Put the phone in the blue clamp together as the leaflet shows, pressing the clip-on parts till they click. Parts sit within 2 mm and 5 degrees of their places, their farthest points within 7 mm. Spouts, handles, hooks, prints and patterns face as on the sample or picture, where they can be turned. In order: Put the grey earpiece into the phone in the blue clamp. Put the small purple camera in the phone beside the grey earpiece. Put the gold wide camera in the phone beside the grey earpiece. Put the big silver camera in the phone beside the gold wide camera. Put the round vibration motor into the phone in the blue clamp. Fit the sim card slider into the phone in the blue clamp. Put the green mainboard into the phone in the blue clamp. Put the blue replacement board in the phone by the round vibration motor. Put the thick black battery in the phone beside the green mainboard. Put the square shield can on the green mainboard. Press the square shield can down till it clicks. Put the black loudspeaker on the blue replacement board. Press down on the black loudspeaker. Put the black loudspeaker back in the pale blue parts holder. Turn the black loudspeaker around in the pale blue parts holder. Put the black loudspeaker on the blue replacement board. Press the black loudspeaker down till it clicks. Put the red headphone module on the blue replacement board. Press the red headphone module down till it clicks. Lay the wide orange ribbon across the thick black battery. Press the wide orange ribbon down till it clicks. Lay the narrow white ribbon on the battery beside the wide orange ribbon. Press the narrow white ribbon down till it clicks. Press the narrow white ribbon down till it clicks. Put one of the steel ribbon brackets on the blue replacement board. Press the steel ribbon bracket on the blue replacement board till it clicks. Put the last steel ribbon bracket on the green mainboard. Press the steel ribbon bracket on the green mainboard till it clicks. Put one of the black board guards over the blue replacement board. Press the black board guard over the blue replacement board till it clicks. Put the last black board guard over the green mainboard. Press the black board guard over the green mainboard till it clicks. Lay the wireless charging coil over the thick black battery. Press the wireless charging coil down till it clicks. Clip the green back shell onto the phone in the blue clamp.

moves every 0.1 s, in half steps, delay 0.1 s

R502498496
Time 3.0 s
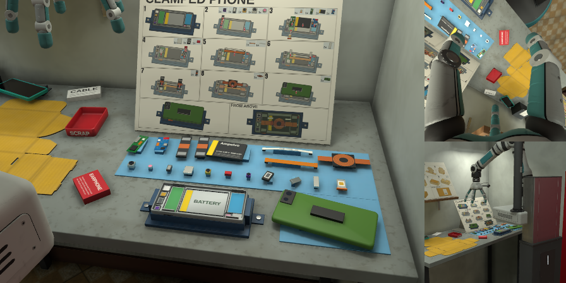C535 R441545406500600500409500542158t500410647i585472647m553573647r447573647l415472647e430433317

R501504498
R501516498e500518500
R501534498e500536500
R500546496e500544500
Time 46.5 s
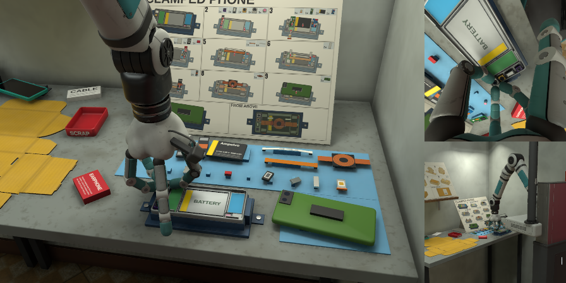C535 R474612380502600499402502519015t500484633i604467637m509513633r491512633l396466636e452466325

R493486501503500506500i504498497l496499497
R484492500503500515500i506497495l494498495
R484500500503500515500i507497494l493498495
R491506500502500510500i505498495l495499496
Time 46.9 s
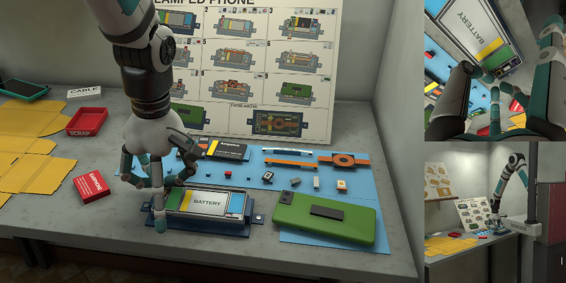C535 R471611381496600501402495519016t500484633i608465634m509513633r491513633l392465633e452466324

R496506498l497499497
R499504497i502499498
R499494497t500499501i504499496
R500482500i504499496
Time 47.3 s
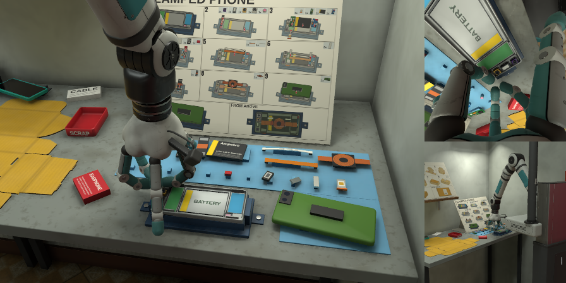C535 R470611381493600502402493519016t500485632i610464632m510513633r491513633l388464630e453466324

R496474507498500495500
R488478514498500487500i504499497l499500500
R487486516498500487500
R494494508i503499497
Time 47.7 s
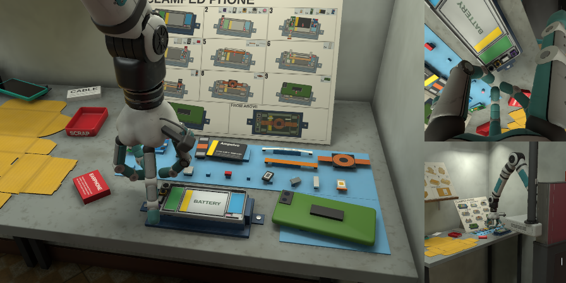C535 R468607383499600500402499519016t500484633i611464631m510513633r491513633l387463629e450465323

Ri501500499
hold
hold
hold
R500498500500512500500
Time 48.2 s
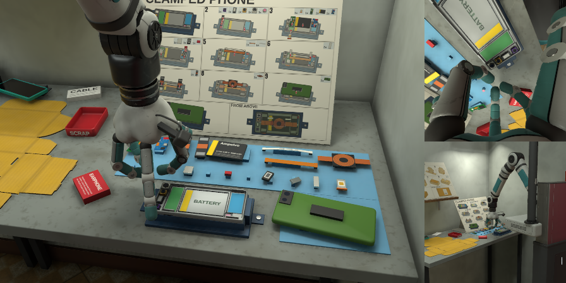C535 R468607384500600500402500519016t500484633i613464629m510513633r491513633l387463629e449465324

R498498504500526500500
R496500507500542500500
R497500510500556500500
R496500512502564501500
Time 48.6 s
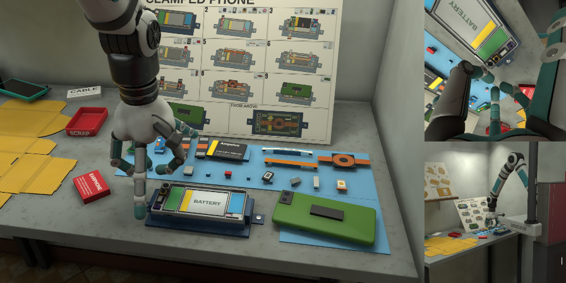C535 R468607385500600500407500537016t500484633i613464629m510513633r491513633l387463629e449465324

R495500513502566501500
R495500513500568500500
R496500512500568500500
R496500512500568500500
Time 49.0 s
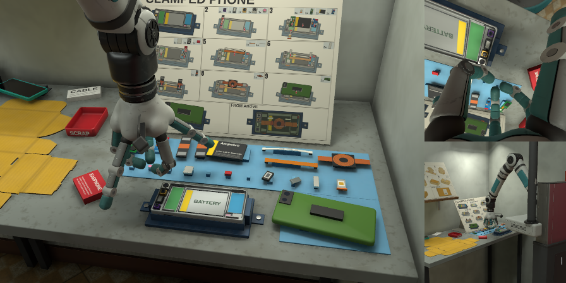C535 R466608389500600500440500580016t500484633i613464629m510513633r491513633l387463629e448467326

R495500513500568500500
R495500513500566500500
R495500513502566501500
R496500512502568501500
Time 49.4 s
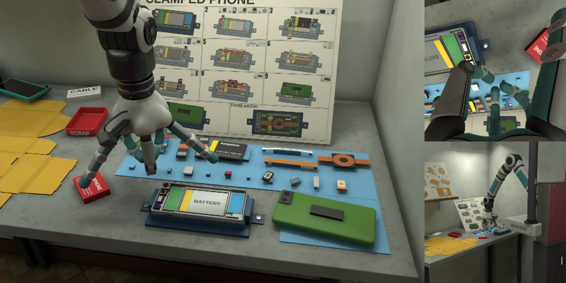C535 R465608392500600500486500599016t500484633i613464629m510513633r491513633l387463629e448468328

R496500512500568500500
R495500513500568500500
R495500513500568500500
R496500512500568500500
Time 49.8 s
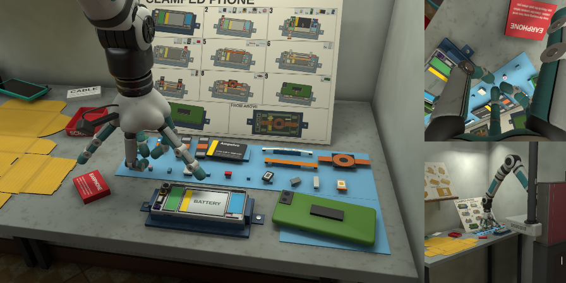C535 R464609395500600500531500595016t500484633i613464629m510513633r491513633l387463629e448469330

R496500512500568500500
R495500513502566501500
R495500513502564501500
R496500512500560500500
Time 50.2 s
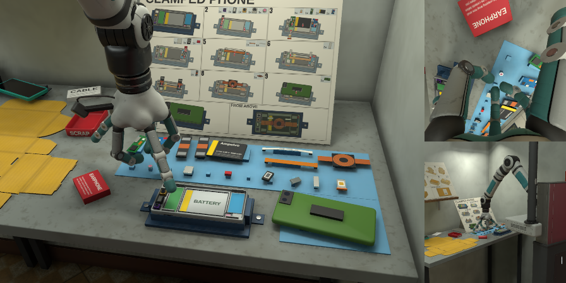C535 R463609398500600500573500568016t500484633i613464629m510513633r491513633l387463629e447470332

R498502508500550500500
R497508505500536500500
R499514502500524500500
R500510500
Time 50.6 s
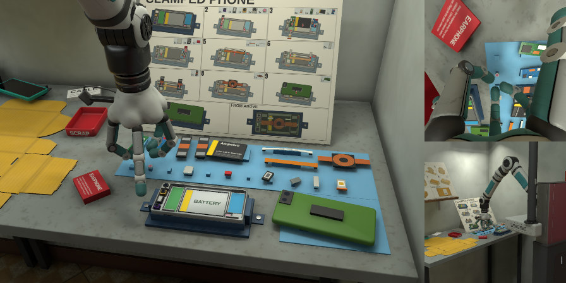C535 R462610400500600500593500537016t500484633i613464629m510513633r491513633l387463629e447472333

hold
R501498498502500501500
hold
hold
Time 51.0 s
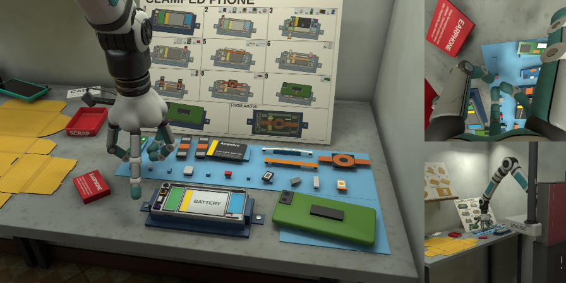C535 R462612401500600500595500532016t500484633i613464629m510513633r491513633l387463629e447473334

R505510498
R509522500
R509526500
R505522498
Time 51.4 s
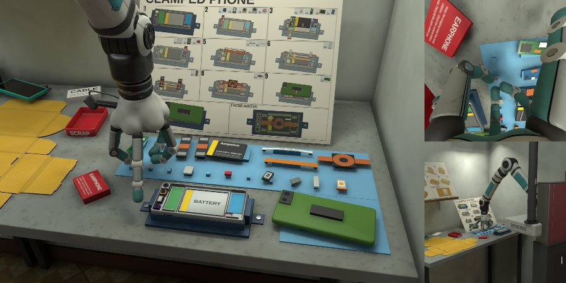C535 R463615401500600500595500532016t500484633i613464629m510513633r491513633l387463629e448475337

R502514496
hold
hold
hold
